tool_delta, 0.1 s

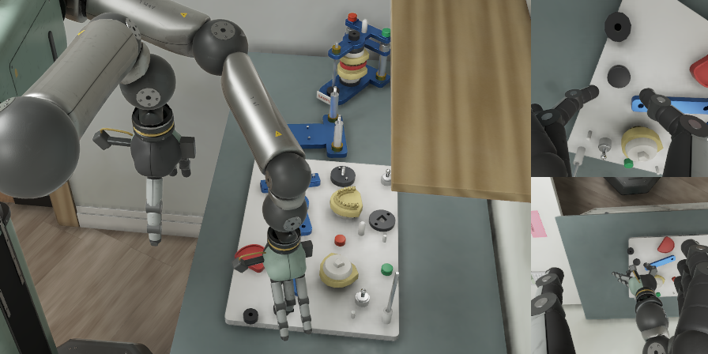R -163 844 819, 0 100 0, 9 0 100, 126, tips 0 -75 145, 23 74 147, 0 74 147, -23 74 147. L 30 1150 867, 0 100 0, -24 0 97, 46, tips 0 32 145, 23 -102 129, 0 -31 146, -23 -96 135. Base. Camera 1223, 0 70 72, 100 0 0

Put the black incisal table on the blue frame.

R500501500500500500500 L502496508501500501501t500500500i500500500m500500500r500496496 B500500500
